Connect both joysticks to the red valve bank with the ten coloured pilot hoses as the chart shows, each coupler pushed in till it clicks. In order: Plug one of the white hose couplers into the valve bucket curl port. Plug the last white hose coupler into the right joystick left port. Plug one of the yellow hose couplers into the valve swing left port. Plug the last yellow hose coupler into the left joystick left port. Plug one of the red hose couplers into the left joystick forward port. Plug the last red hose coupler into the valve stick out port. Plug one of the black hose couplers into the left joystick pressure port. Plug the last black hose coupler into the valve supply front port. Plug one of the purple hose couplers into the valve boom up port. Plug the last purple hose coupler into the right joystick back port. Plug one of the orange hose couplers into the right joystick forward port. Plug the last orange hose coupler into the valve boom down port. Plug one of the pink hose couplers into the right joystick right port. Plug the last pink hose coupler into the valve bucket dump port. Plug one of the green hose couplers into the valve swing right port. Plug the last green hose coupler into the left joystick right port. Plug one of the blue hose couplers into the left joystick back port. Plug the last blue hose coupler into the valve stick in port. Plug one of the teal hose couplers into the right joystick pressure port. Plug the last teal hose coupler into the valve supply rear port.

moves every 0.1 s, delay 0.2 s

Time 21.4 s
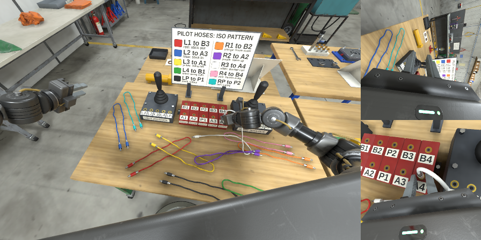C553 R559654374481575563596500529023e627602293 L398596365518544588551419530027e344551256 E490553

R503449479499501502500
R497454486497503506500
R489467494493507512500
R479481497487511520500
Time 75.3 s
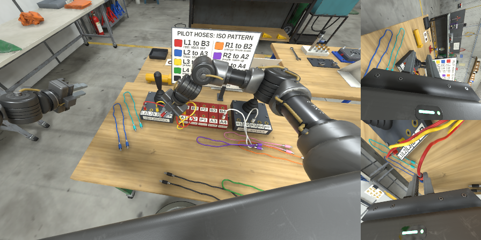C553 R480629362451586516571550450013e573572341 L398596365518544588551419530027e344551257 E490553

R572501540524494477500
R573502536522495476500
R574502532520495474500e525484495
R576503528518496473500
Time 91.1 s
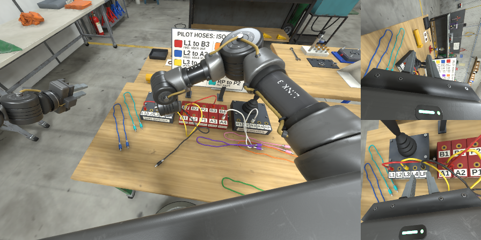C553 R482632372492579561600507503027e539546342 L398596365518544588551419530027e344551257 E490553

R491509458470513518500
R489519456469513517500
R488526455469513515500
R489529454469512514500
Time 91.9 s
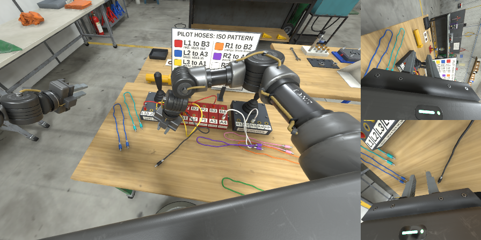C553 R476642340466594499584530455027e558562344 L398596365518544588551419530027e344551256 E490553

R494510457467508508500
R497508463470507506500
R499510470475505505500
R500518479483503504500
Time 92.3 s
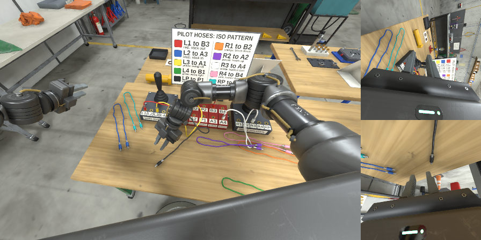C553 R472647323453581466574515434027e565578340 L398596365518544588551419530027e344551257 E490553

R500523488489501502500
R500523494
R500517498
R500509499
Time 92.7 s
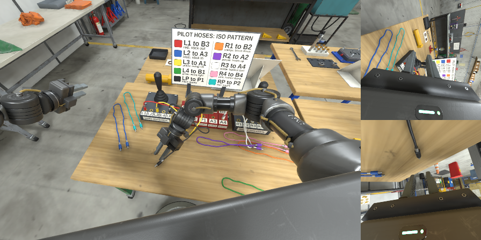C553 R472652314447568450570502429027e567589336 L398596365518544588551419530027e344551257 E490553

hold
hold
R500512501500502500500
R500523501500503500500
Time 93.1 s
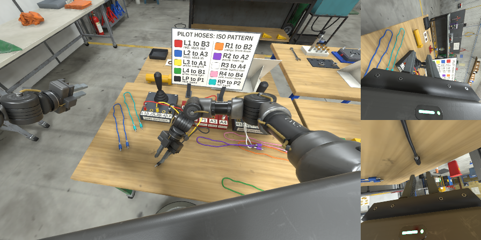C553 R472658313447567447570500429027e566591335 L398596365518544588551419530027e344551257 E490553

R500528500
R501523500
R500516501501501500500
R500510500
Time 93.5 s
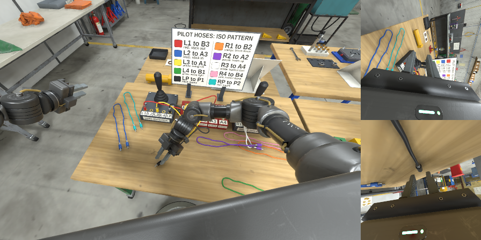C553 R472665313446567449568499427027e566595333 L398596365518544588551419530027e344551257 E490553

R500505499
hold
R500501500500500500473
hold
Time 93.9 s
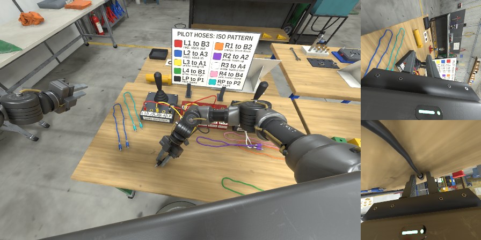C553 R472669314445567450568500426027e565597331 L398596365518544588551419530027e344551257 E490553

hold
hold
hold
hold
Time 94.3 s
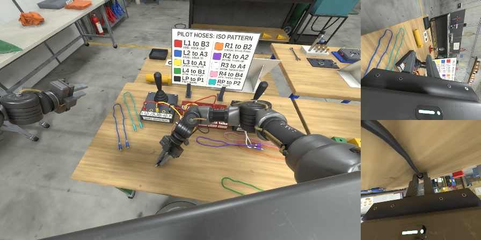C553 R472669314445567449568500426013e565597332 L398596365518544588551419530027e344551257 E490553

R500493500
R500483500
R501466502502499500500
R503454504504499501500
R509450512510497501500
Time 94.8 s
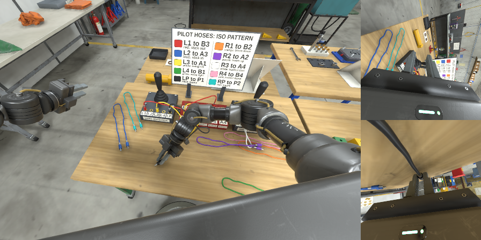C553 R472665313445567450568500426013e566596332 L398596365518544588551419530027e344551256 E490553

R516456521517494501500
R524466533526491501500
R530476541532489500500e524456512
R535481545535487499500
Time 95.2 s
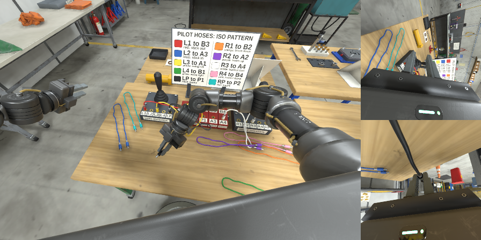C553 R476648320447574459571513431013e572585337 L398596365518544588551419530027e344551257 E490553

R538480547536486497500
R540477548536485495500
R541474547535485494500
R543475547535485491500
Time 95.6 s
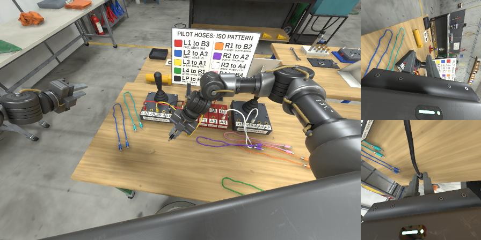C553 R490639337453587488582539458013e582569340 L398596365518544588551419530027e344551256 E490553

R545478545535485489500
R547486544535485487500
R548494541533486485500
R550501538532488483500e524497490
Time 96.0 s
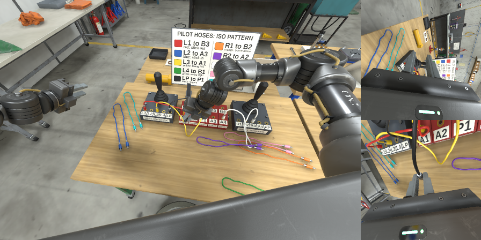C553 R507630355462590522592540495013e592557340 L398596365518544588551419530027e344551257 E490553

R549505534530489482500e524503489
R541515530525491484500e523515488
R532526526519493487500e519524487
R519537522512496491500
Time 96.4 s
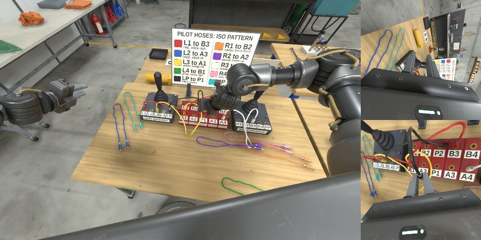C553 R525631370475581553596515523013e601555336 L398596365518544588551419530027e344551257 E490553

R508541518507499495500
R501535513
R498524508501500500500
R497512503
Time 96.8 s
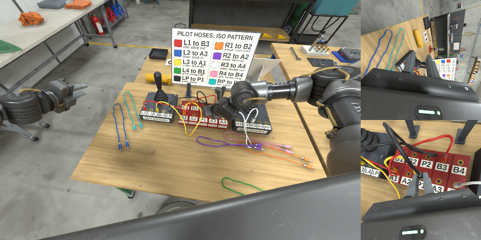C553 R532642377481575563596500529013e606565332 L398596365518544588551419530027e344551257 E490553

hold
hold
R500500500
hold
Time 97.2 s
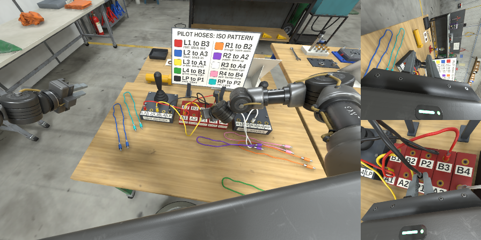C553 R531649379481575564596500529013e605569332 L398596365518544588551419530027e344551257 E490553

R500502500
R499505500
R499508499501500500500
R499510500
R500511500500499500500
R501511500
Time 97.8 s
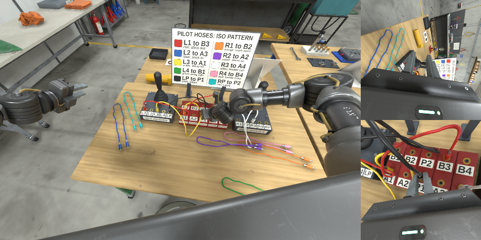C553 R531650379481575564596500529013e605570331 L398596365518544588551419530027e344551257 E490553

R501513499498499500500
R501515499
R501515499497500499500
R501517498
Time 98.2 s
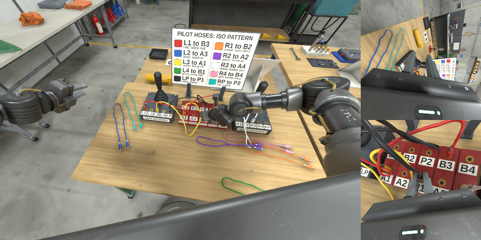C553 R531654380480574564595500530013e605573331 L398596365518544588551419529027e344551257 E490553

R501516499
hold
R501510499
R501505499498499499500
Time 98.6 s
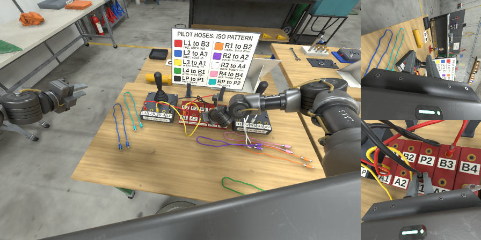C553 R531655380480574565596500529013e605574331 L398596365518544588551419529027e344551257 E490553

R501503499499499500500
R500502499
R500502499499500500500
hold
